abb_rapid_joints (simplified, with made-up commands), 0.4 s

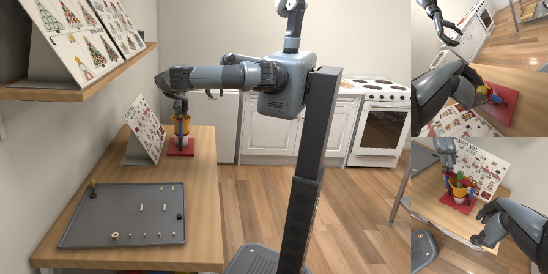R joints 24 72 -20 116 88 -73 13, 515 -255 273, -32 13 -94, 83 51 -21, 40, tips 17 18 124, 26 75 125, 6 75 124, -15 75 121. L joints 75 54 -77 95 118 -55 -54, 559 53 228, 0 -1 -100, 13 99 -1, 20, tips 17 -25 123, 25 -63 125, 6 -60 124, -13 -42 57. Torso joints 841. Base. Camera -258 1271 739, 44 -81 -40, -87 -49 3
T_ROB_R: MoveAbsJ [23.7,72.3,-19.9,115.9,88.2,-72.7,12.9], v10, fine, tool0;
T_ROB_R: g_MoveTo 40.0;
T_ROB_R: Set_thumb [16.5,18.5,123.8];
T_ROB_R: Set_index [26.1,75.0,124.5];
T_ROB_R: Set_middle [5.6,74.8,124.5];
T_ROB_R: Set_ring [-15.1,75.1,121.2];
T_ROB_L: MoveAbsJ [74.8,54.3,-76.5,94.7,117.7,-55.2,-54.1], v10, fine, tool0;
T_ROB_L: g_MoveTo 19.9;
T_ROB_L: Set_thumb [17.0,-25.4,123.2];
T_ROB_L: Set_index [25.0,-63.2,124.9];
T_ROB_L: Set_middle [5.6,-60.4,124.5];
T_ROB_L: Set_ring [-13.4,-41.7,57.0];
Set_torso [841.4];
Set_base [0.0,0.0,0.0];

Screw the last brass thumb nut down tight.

T_ROB_R: MoveAbsJ [23.7,72.6,-19.6,116.1,88.5,-72.8,13.0], v10, fine, tool0;
T_ROB_R: g_MoveTo 39.9;
T_ROB_R: Set_thumb [16.6,18.2,123.9];
T_ROB_R: Set_index [26.0,75.5,124.7];
T_ROB_R: Set_middle [5.6,74.5,124.2];
T_ROB_R: Set_ring [-15.5,75.5,121.2];
T_ROB_L: MoveAbsJ [77.1,38.1,-72.2,72.1,123.0,-87.7,-94.3], v300, fine, tool0;
T_ROB_L: g_MoveTo 5.0;
T_ROB_L: Set_thumb [19.4,-43.1,118.3];
T_ROB_L: Set_index [24.0,-51.4,121.6];
T_ROB_L: Set_middle [5.6,-53.0,120.6];
T_ROB_L: Set_ring [-13.3,-41.7,56.8];
Set_torso [839.4];
